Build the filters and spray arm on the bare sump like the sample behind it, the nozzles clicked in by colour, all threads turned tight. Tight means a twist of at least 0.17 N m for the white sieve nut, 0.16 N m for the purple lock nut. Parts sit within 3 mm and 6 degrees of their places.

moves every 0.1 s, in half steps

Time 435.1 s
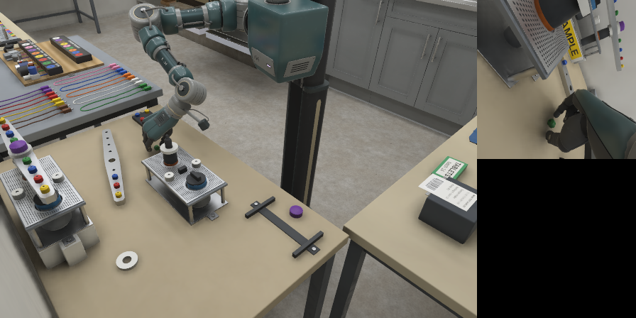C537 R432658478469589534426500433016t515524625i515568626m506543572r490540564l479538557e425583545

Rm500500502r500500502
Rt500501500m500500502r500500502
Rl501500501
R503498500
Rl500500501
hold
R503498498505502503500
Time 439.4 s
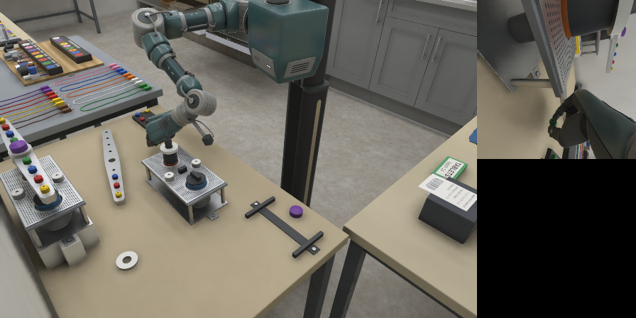C537 R433653478462576552419500441002t515535624i516561625m507544565r490541557l479541552e430582529

R499476524471504480500
R499480531468504479500e472488586
R499484531468504479500e477492593
R499488534468504479500e482500599
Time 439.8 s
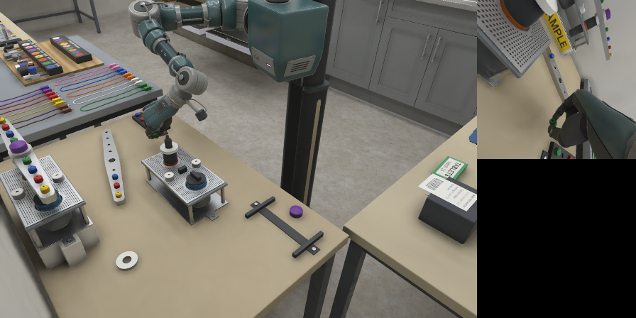C537 R433650483474589536418499443003t515535624i516561625m507545563r490542556l478542551e424580547

R500494536470506478500e487506602
R500494536468506479500
R501494533469504481500
R500496536469504481500
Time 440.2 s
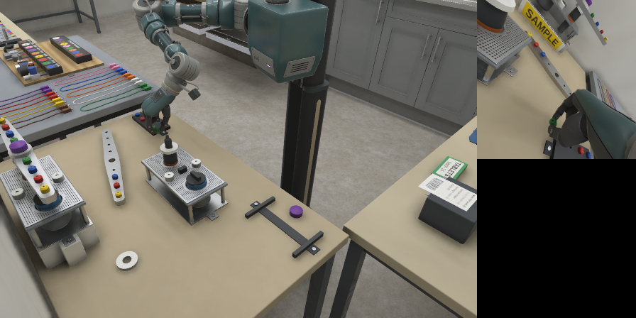C537 R433649490490599513416499446003t515535624i516561625m507545563r490542556l478542551e423582568

R499498534467504481500
R500500536467506481500
R500500536467506481500
R502500534468504482500e538508605
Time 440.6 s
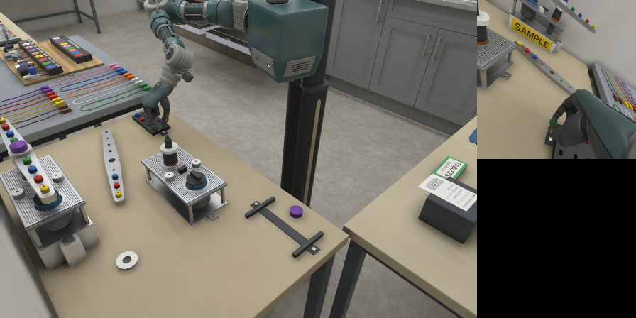C537 R433649497504599489414498449003t515535624i515561625m507545563r490542556l478542551e427586591

R500502536468504482500
R499502534466504483500
R500502536465504482500
R502502534465504482500
